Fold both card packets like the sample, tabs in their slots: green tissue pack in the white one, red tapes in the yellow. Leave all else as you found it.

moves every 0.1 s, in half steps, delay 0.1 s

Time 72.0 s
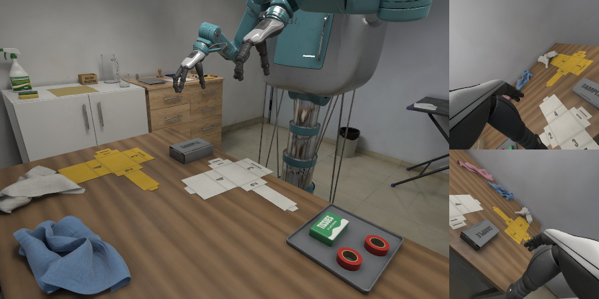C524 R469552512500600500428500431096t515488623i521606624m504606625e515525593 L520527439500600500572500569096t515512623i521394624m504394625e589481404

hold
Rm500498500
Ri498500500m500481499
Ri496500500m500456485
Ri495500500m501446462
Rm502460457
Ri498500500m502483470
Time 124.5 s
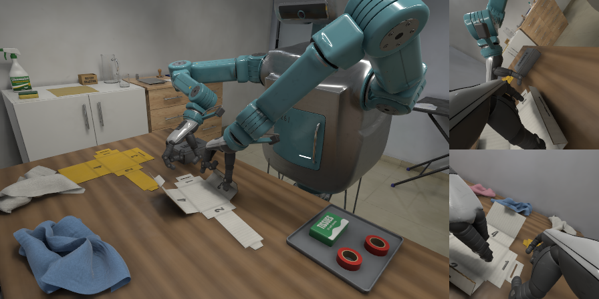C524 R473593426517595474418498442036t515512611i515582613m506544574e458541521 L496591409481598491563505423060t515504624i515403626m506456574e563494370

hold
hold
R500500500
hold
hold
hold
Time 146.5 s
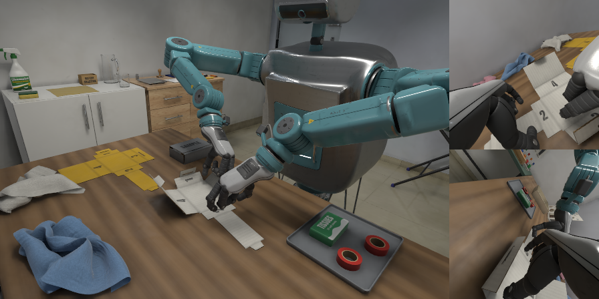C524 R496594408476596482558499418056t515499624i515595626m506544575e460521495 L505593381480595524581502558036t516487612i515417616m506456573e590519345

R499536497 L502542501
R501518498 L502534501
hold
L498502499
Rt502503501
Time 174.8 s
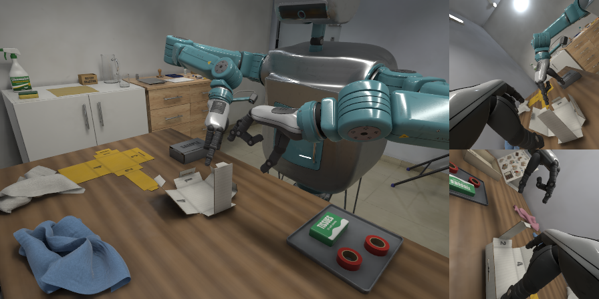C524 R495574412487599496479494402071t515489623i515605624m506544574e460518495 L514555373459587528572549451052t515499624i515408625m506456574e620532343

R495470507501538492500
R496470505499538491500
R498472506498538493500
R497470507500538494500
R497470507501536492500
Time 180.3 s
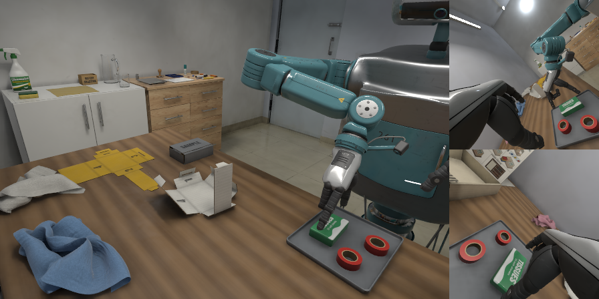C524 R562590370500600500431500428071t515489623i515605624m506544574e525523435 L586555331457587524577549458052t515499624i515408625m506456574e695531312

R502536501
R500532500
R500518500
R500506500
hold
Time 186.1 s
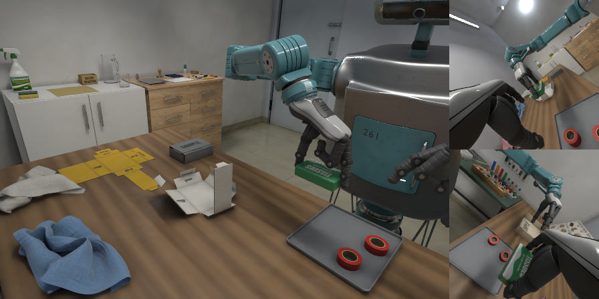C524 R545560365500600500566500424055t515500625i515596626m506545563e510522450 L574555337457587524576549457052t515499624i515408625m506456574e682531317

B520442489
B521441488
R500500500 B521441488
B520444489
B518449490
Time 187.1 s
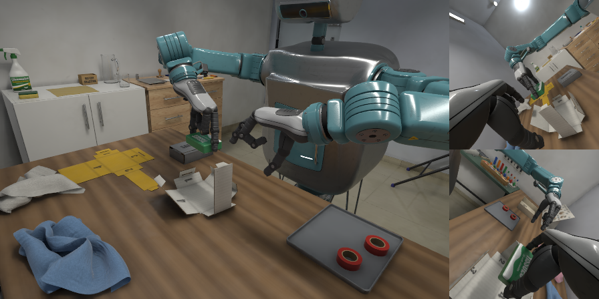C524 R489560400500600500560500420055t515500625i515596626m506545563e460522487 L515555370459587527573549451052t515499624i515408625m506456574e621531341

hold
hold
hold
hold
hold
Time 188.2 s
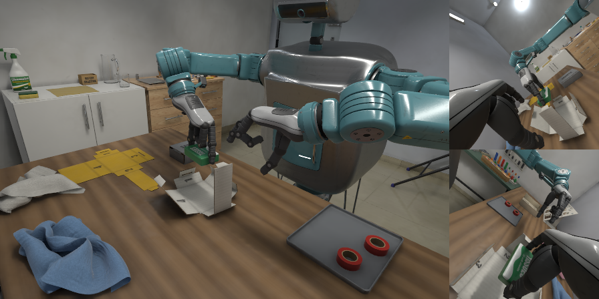C524 R488571401500600500559500419055t515500625i515596626m506545563e459528488 L514555370459587527572549451052t515499624i515408625m506456574e620531342

R499580502498504499500e498532506
R497580501
R497578503500502500500
R499560502
R502540501t500504500i500497500
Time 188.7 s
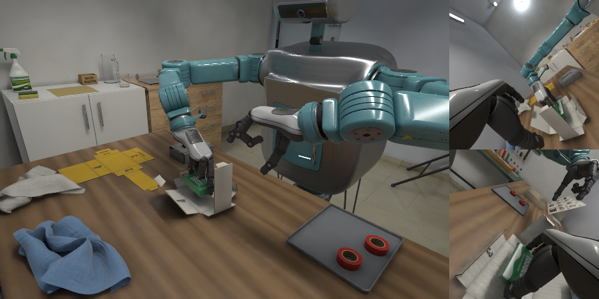C524 R487592401500600500557500418055t515500625i515596626m506545563e459538490 L514555370459587527572549451052t515499624i515408625m506456574e620531342

R500520500t500501500i500499500
Rt500499500i500501500
Rt500498500i500502500
Rt500498501i500501500
Rt500498501i500501500
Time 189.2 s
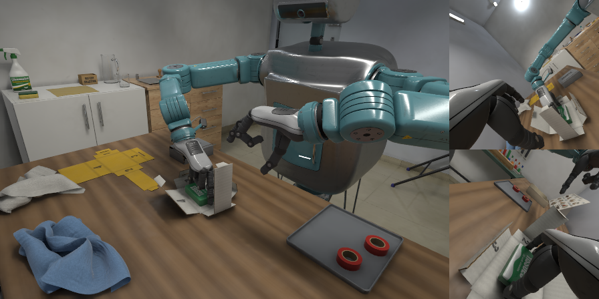C524 R487598401500600500557500418058t515499625i515598626m506545563e459541489 L514555370459587527572549451052t515499624i515408625m506456574e620531342

Rt500498500i500502499
Ri500503499
Rt500498500
hold
Ri500503499
Rt500501500
hold
Ri500503499
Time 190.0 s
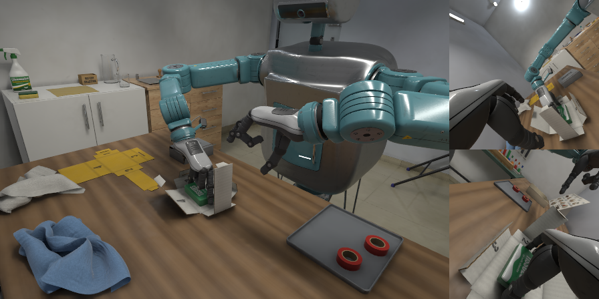C524 R487597401500600500557500418063t515495625i515600625m506545563e459541489 L514555370459587527572549451052t515499624i515408625m506456574e620531342

hold
hold
hold
Ri501503499
hold
hold
Ri500502499
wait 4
Rt500501500
Ri499504498
Rt501502500
hold
hold
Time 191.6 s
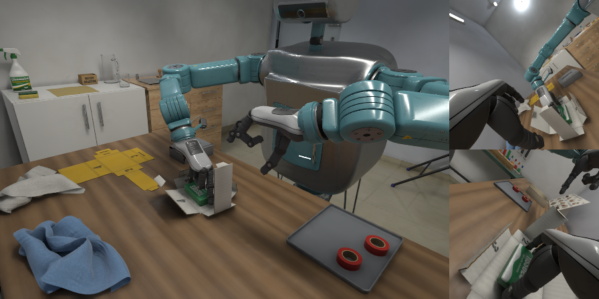C524 R487597401500600500557500418062t515495625i515600625m506545563e459541489 L514555370459587527572549451052t515499624i515408625m506456574e620531342

Rt500502500i500504498
Ri500504498
Rt500503500i500504498
Rt500504501i500505498
hold
Ri500505498
Rt500502500i500505497
hold
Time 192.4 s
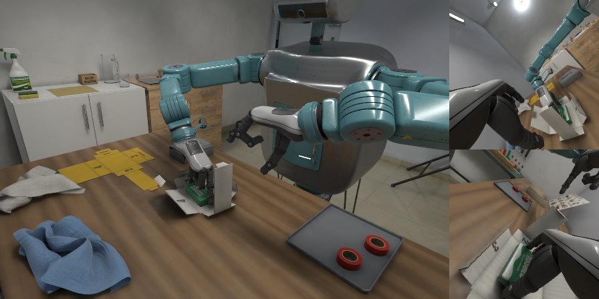C524 R487597401500600500557500418060t516498625i515602625m506545563e459541490 L514555370459587527572549451052t515499624i515408625m506456574e620531342

hold
Ri500504498
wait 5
Ri501504498
Ri501504498
hold
Ri500504498
hold
hold
hold
Ri499503498
Rt499501500i499503498
Ri499503498
Ri500503498
Ri500503498
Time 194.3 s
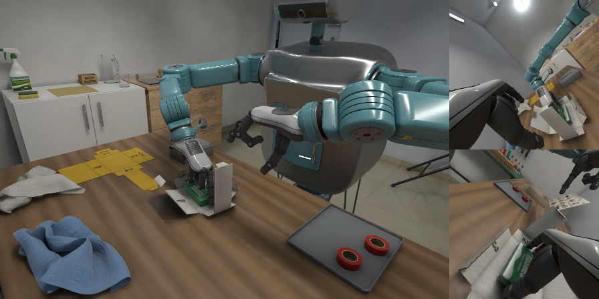C524 R487597401500600500557500418060t515499625i514603624m506545563e459541489 L514555370459587527572549451052t515499624i515408625m506456574e620531342

Ri500503498
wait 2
Rt500502500
hold
Rt501501501i501504498
Rt501501501
hold
Rt500501500i500503498
Ri500503498
Ri500503498
hold
Ri499503498
Ri499503498
hold
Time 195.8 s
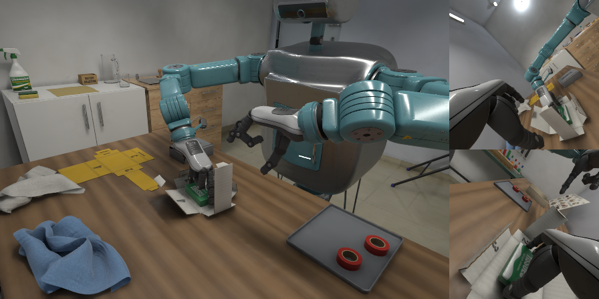C524 R487597401500600500557500418060t516499625i515603624m506545563e459541489 L514555370459587527572549451052t515499624i515408625m506456574e620531342

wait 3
Ri500504498
hold
hold
Ri501503498
Ri501503498
Ri501503498
Ri500504498
hold
hold
Ri500503498
Ri500503498
Ri500503498
Ri500503498
Ri500504498
hold
Ri499504498
hold
hold
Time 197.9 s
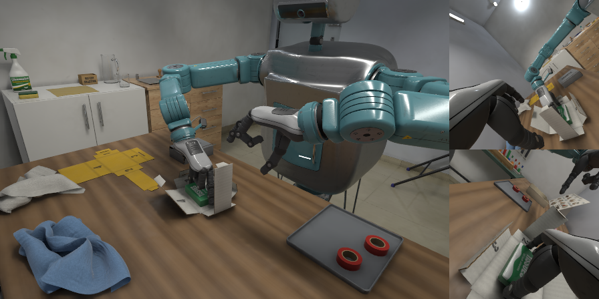C524 R487597401500600500557500418060t516499625i515603624m506545563e459541489 L514555370459587527572549451052t515499624i515408625m506456574e620531342

Ri500503498
Ri500503498
Ri500503498
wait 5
Ri501504498
hold
hold
Ri500503498
Ri500503498
Ri500503498
Ri500503498
Ri500503498
Rt499501500
hold
Ri499504498
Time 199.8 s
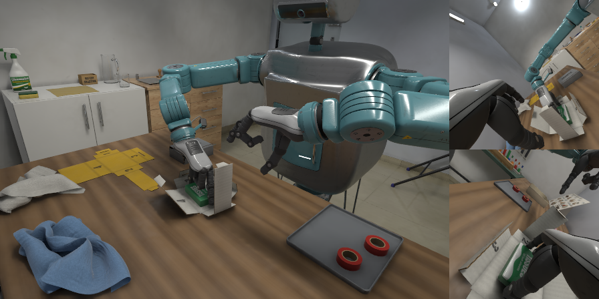C524 R487597401500600500557500418060t515499625i515603624m506545563e459541489 L514555370459587527572549451052t515499624i515408625m506456574e620531342

hold
Rt500501500
hold
Ri500503498
Ri500503498
Rt501501500
hold
Ri501503498
Ri501503498
hold
Ri500504498
hold
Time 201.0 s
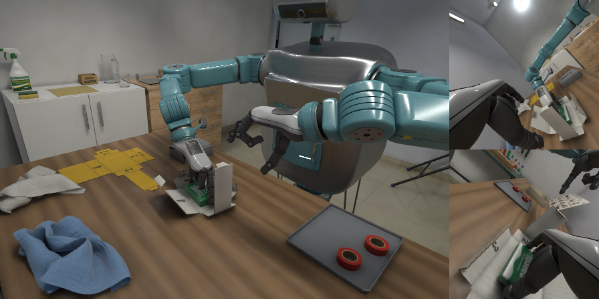C524 R487597401500600500557500418060t516499625i515603624m506545563e459541489 L514555370459587527572549451052t515499624i515408625m506456574e620531342

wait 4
Ri500503498
Ri500503498
Ri500503498
Ri500503498
Ri500503498
Ri499504498
hold
hold
Rt500502500i500502498
Rt500497499i500505497m500499504
Rt500495499i501507497m500499506
Ri501508496m500500506
Rt500493499i501503499m500500506
Rt499493499i500501500m500500505
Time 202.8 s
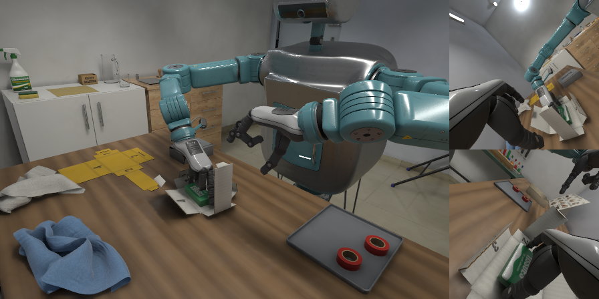C524 R487597401500600500557500418065t516495624i515606623m506544569e459541489 L514555370459587527572549451052t515499624i515408625m506456574e620531342

Rt500494499i500499500m500500504
hold
hold
Ri500501500
hold
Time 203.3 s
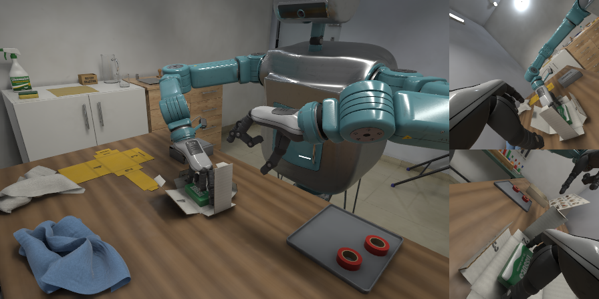C524 R487597401500600500557500418072t515488623i515605624m506544574e459541489 L514555370459587527572549451052t515499624i515408625m506456574e620531342

hold
hold
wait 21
R500486500 L499540502t500498500i500502500
R500472500t500508502i500497501 L499580504
R501464498t500514502i500492502 L499598504
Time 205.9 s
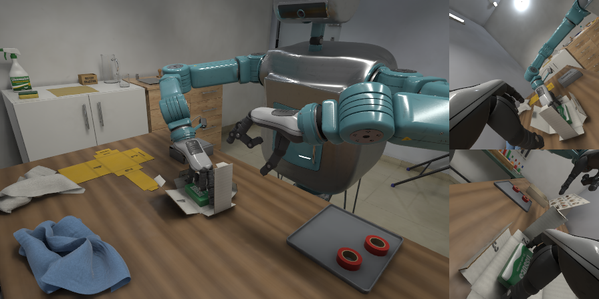C524 R487597401500600500557500418072t515488623i515606624m506544574e459540490 L514558371459587527572549451051t515499624i515408625m506456574e620532342

R502462501t500516501i500489501e497474501 L499596504t500501500i500498500e495532502
R500458506499500502500i500488501 L499596504500502500500e490532503
R500458511499500504500t500501500i500497500 L499590504
R503472520494498509500t500507500i500491500m500500498 L499558502
R504488529491498512500t500501500i500496500m500500501 L500522500
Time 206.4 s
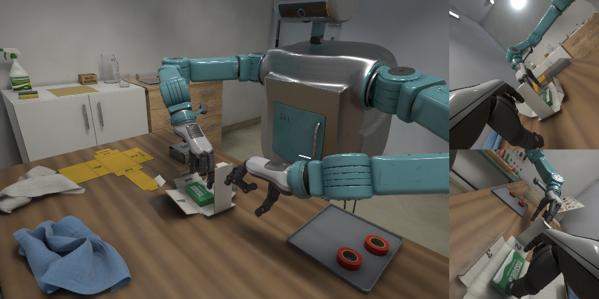C524 R487586402499600499557500418049t515504624i515592626m506544574e458534491 L514583372459587528572549451051t515498624i515408625m506456574e619542342

R503496536490496513500t500504500i500499500m500500501
R504500540490496515500t500498500i500501500
R504500540490496515500
R504500538490496515500
R503502536490496515500
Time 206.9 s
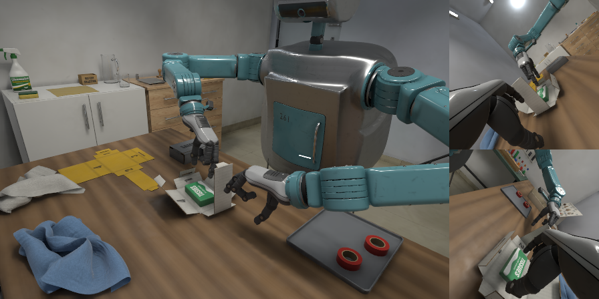C524 R488584411486599490559500419045t516506625i515589626m506544574e456531502 L514586372459587528572549451052t515498624i515408625m506456574e619543343

R503506536490496513500t500498500i500502500
R502520527494498510500
R502534516
R500528506499500502500
hold
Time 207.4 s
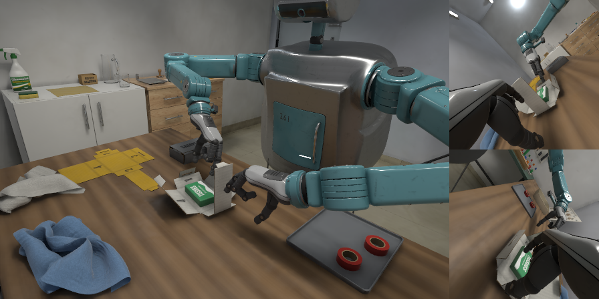C524 R488588419476596483561501421048t516504625i515590626m506544574e456533510 L514586372459587528572549451052t515498624i515408625m506456574e619543343

hold
hold
hold
R500526500500498500500
R500552500 L500500500498500499500
R498554499e501522492
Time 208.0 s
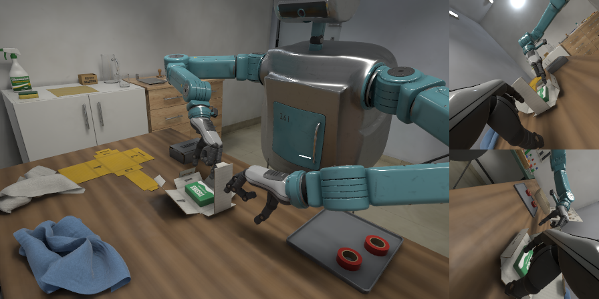C524 R488591419476595482562501421048t516504625i515590626m506544574e456535511 L514586372459587528572549451052t515498624i515408625m506456574e619543343

R498538499 L497498503
R500518500499500504500 L484496524502498501500
R501510503495500507500 L466496547503498503500
R499510502497500507500 L459508555506498507500
Ri501500500 L463518550507498509500
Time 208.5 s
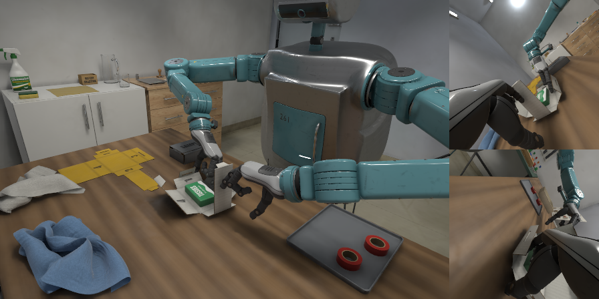C524 R488599419474594480562500422048t516504625i514590625m506544574e456539511 L510585376459587528572550452052t515498624i515408625m506456574e615544342

L471528542507498509500
L475530535505498509500e474528505
Ri502500500 L479528526
L485522518
L490512513
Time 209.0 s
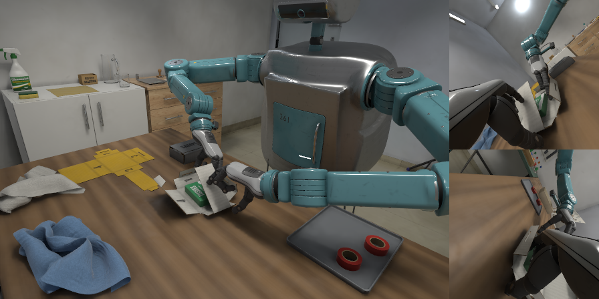C524 R488599418473594478562500422048t516504625i514590625m506544574e456539511 L502591387452582531569557455052t515498624i515408625m506456574e608550343

L491504512501498503500
L491498512500500500500
L492496510496502494500
L493494508495504491500
R499508502 L493494508495502491500
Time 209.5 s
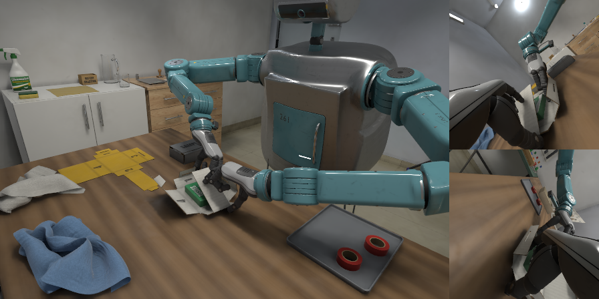C524 R488599418473594478562500422048t516504625i515590625m506544574e456539511 L500592390453583530570556455052t515499624i515408625m506456574e604549343

L489494511495502491500
Ri502500501 L487492512495502491500t501499501
L490496509496502494500
hold
Lt501497500
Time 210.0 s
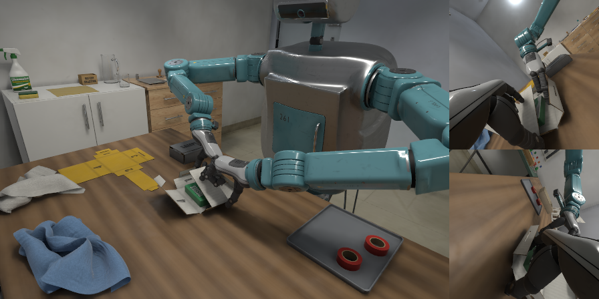C524 R488599418473594478562500422048t516504625i515590625m506544574e456539511 L498591393460588527572548451054t515501624i515408625m506456574e597540342

L500500500t500499500i500502500
Lm500500499
hold
R499506502502500501500 Lm500500498
R500500500501500498500 Lm500500499
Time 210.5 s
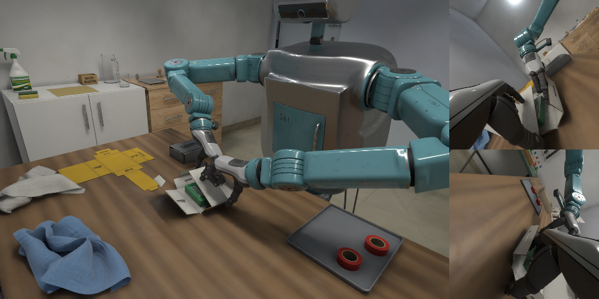C524 R488599418473594478562500422048t516504625i515590626m506544574e456539511 L498591393460588527572548451053t515500624i515409625m506456574e597539342

R503494497504500501500
R507492494509500506500 Li500499500
R510492491512500509500
R509494488510500508500i499500500
R509496488508500507500m500500499 Li500501500
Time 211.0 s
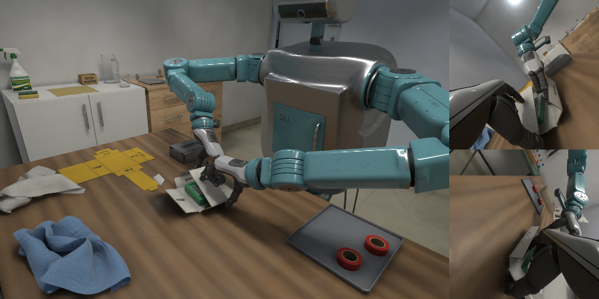C524 R489598417471594482562505422048t516504625i517590626m506544574e456538507 L498591393460588527572548451053t515500624i515409625m506456573e597539342

R509498488507500505500 Lt500498500
R509498488505500504500i499500500
R506498490503500503500m500500499
R506502491503500503500 Lt501499500
R502508494503500503500
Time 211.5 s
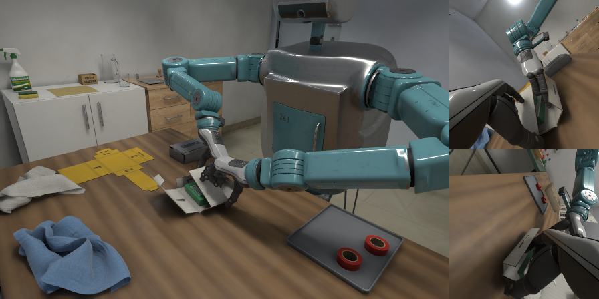C524 R491597415466593487562512422049t516503625i515590626m506544573e456536500 L498591393460588527572548451052t514500624i515409625m506456573e597539342

R501510498504500501500
R497508501504500501500
R497508501
hold
hold
L496500505499502497500
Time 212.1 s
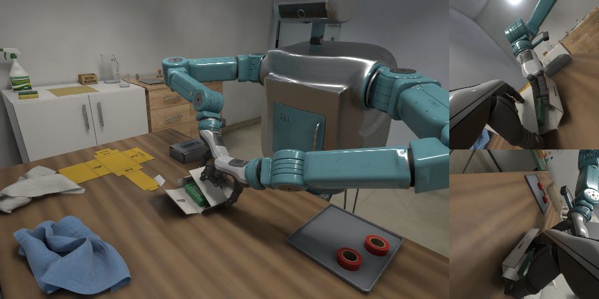C524 R492597414465593488562514423049t516503625i514590626m506544573e457536498 L498591393460588527572548451052t515500624i515409625m506456573e597540342

L492498510498504495500
L486498514493504491500m500500501
L485498518490502487500
L487500512492502488500
L491502507495502491500t500499500
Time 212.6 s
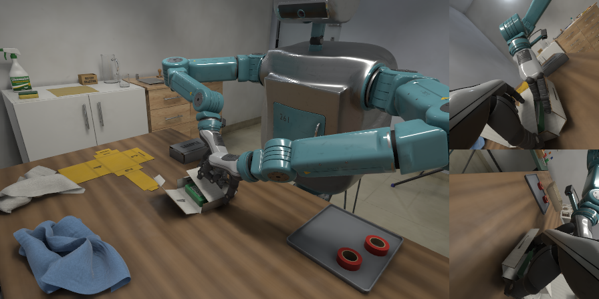C524 R492597414465593488562513423049t516503625i514590626m506544573e457536498 L495590396467592524574540446053t515500624i515410625m506456573e590532343

L497502501498500495500t500498500i500498500m500500501
hold
hold
hold
R500500500500500500500 Lt501497501
hold
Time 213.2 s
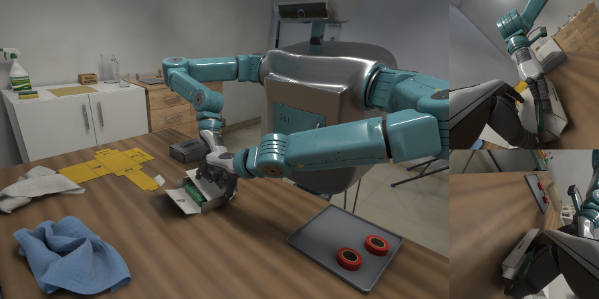C524 R492597414465593488562513423049t516503625i514589626m506544573e457536498 L495591396470593522575537445053t515500624i515408625m506456574e586528344

hold
hold
hold
R498506499502502501500
R497510501
hold
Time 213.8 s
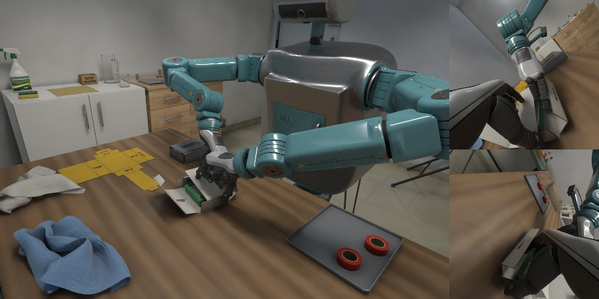C524 R492597414465593488562513422049t516503625i515590626m506544573e457536498 L495591396470593522575537445052t515499625i515408625m506456574e586528344

R496510500
Lt501498499
hold
hold
hold
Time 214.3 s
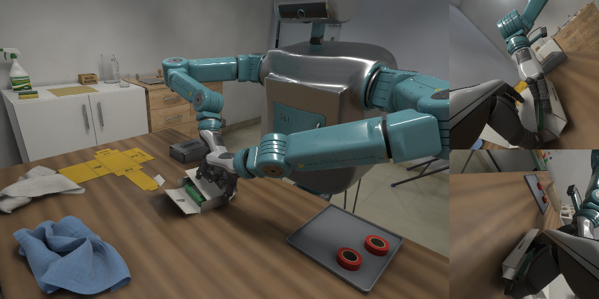C524 R492597414466593488562513422049t515503625i514590626m506544573e457537499 L495591396470593522575537445051t515498624i515408625m506456574e586528344

L497502501499502497500t500499500
L497502501495502496500
L496502500495502496500t500499501
L497502501496500494500t501499501
L497502501498500495500t501499501
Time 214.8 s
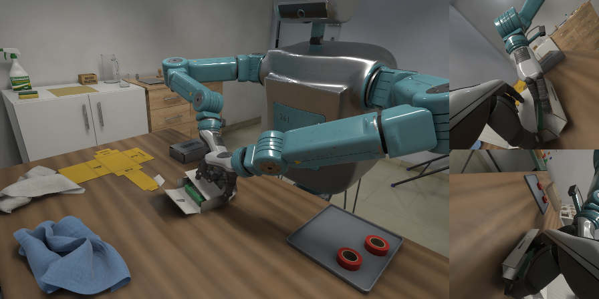C524 R492597414466593488562513422049t515503625i514590626m506544573e457537499 L495591397473594520575534443052t515498624i515408625m506456574e584526344

L497502503497500497500
L495502502497500497500
L497502503496500494500
L497502501
L497502501497500497500
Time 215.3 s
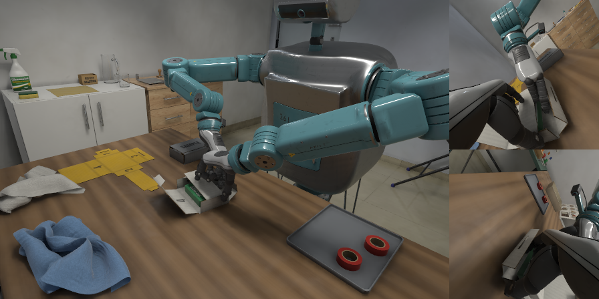C524 R492597414466593488562513422049t515503625i514590626m506544573e457537499 L494591397477596517577529442052t515499625i515408625m506456574e581522346

L497502501497502497500
L495502502497502497500
R497510501 L497502503498500495500t500499500
L497502501498500495500
L497504501496500494500t500499500
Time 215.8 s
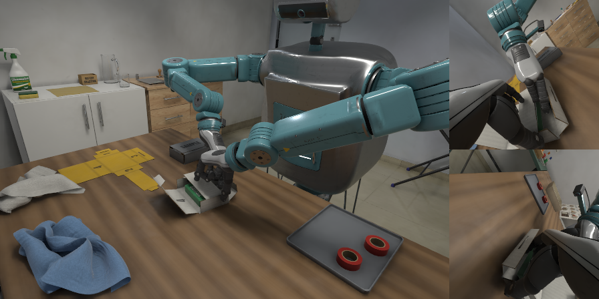C524 R492597414466593488562512422049t515503625i514590626m506544573e457537499 L494592398481597515577524441052t515499625i515408625m506456574e578519347

L497504503494500493500
L497504503494500493500
L497504501494500493500
L498504499496500494500i501500500
L498504499496500494500
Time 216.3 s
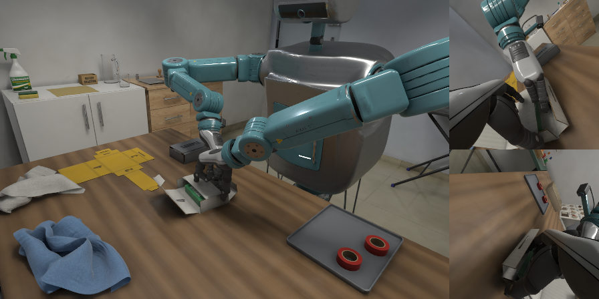C524 R492597414466593488562513422049t515503625i514590626m506544573e457537499 L494592398486598510578517440052t515499624i515407625m506456574e574515350

L498504499
hold
hold
Li500501501
L500506500
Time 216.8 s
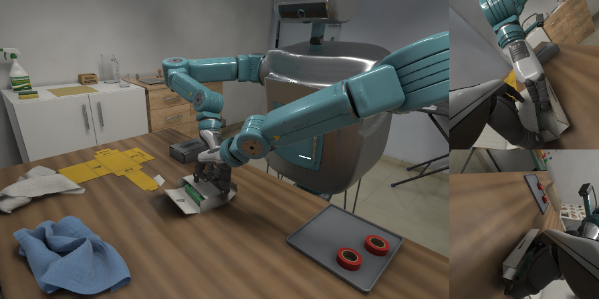C524 R492597414466593488562512422049t515502624i514590626m506544573e457537499 L494592398488599509579515440052t515499625i516407625m506456574e573513351

L500506500499502497500e502518494
Le510536487
Le515548482
Lt501499499i500500499e518558481
Le517560485
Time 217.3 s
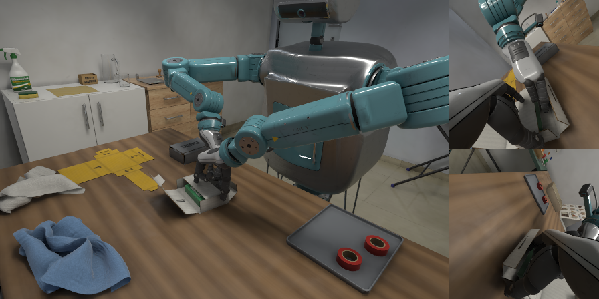C524 R492597414466593488562512422050t515502624i514590626m506544573e457537499 L494592398488599509578515439052t515499624i515407626m506456574e575519349

L500504500e515562489
Lt500499500i500501500e516564491
Lt500498500i500501500e513552494
L499504497t500498501
Li500502501
